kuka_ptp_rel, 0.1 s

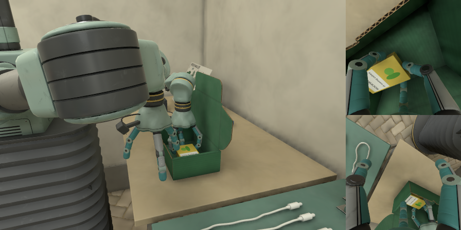R joints 109 53 -105 130 -112 100 134, 376 -235 140, 0 0 -100, 0 100 0, 142, tips 0 -82 147, 71 41 147, -71 41 147. L joints 83 7 -90 78 -130 106 125, 527 -19 39, 0 0 -100, 3 100 0, 53, tips 0 6 146, 43 -24 146, -43 -23 146. Torso joints 313. Base. Camera 287 -734 441, 26 90 -34, 96 -28 -3

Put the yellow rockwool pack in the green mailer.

R: GRIP(141.7)
L: PTP_REL {A1 -0.43, A2 -0.07, A3 -0.11, A4 -0.23, A5 -0.19, A6 -0.38, A7 0.06}
L: GRIP(38.1)
